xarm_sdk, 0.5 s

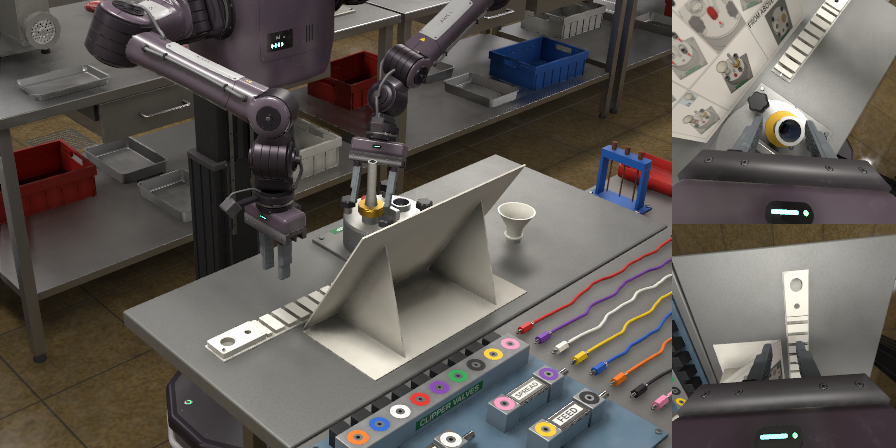R 495 -333 153, 1 0 -100, -100 -1 -1, 34. L 381 5 127, 26 -43 -87, -86 -51 0, 60. Base. Camera 1596 -1192 1013, -65 59 -49, 67 75 1
right.set_servo_cartesian([494.5, -332.9, 153.2, -179.6, -0.1, -89.3])
right.set_gripper_position(259)
left.set_servo_cartesian([381.2, 4.6, 126.7, 179.9, -29.9, -59.0])
left.set_gripper_position(463)
base.move(0.0, 0.0, 0.0)

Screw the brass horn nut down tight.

right.set_servo_cartesian([494.9, -333.5, 153.1, -179.6, 0.0, -89.3])
left.set_servo_cartesian([382.3, 5.4, 125.8, 179.9, -29.8, -15.1])
base.move(0.0, 0.1, 0.0)
